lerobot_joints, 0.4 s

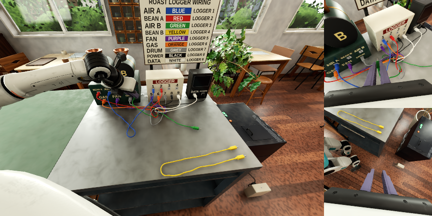R joints 129 97 -101 121 -73 102 -20, 328 -393 1022, 17 20 -97, 76 -65 0, 29. L joints 85 73 -78 118 -118 73 54, 540 351 979, 61 6 -79, 10 -99 0, 12. Torso joints 325. Base. Head 23 40. Camera 148 33 1304, 70 30 -64, 39 -92 0
{"right_j1.pos": 129.2, "right_j2.pos": 96.7, "right_j3.pos": -100.9, "right_j4.pos": 121.5, "right_j5.pos": -72.8, "right_j6.pos": 102.1, "right_j7.pos": -19.9, "right_grip.pos": 23, "left_j1.pos": 85.1, "left_j2.pos": 73.2, "left_j3.pos": -77.9, "left_j4.pos": 118.4, "left_j5.pos": -117.5, "left_j6.pos": 73.4, "left_j7.pos": 53.8, "left_grip.pos": 9, "t1.pos": 325.5, "forward.pos": 0.0, "left.pos": 0.0, "turn_left.pos": 0.0, "pan.pos": 23.0, "tilt.pos": 40.1}

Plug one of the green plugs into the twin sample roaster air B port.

{"right_j1.pos": 129.2, "right_j2.pos": 96.7, "right_j3.pos": -100.9, "right_j4.pos": 121.4, "right_j5.pos": -72.8, "right_j6.pos": 102.1, "right_j7.pos": -19.9, "right_grip.pos": 23, "left_j1.pos": 84.5, "left_j2.pos": 67.9, "left_j3.pos": -78.3, "left_j4.pos": 111.3, "left_j5.pos": -124.1, "left_j6.pos": 81.2, "left_j7.pos": 66.4, "left_grip.pos": 0, "t1.pos": 325.5, "forward.pos": 0.0, "left.pos": 0.0, "turn_left.pos": 0.0, "pan.pos": 22.9, "tilt.pos": 40.1}
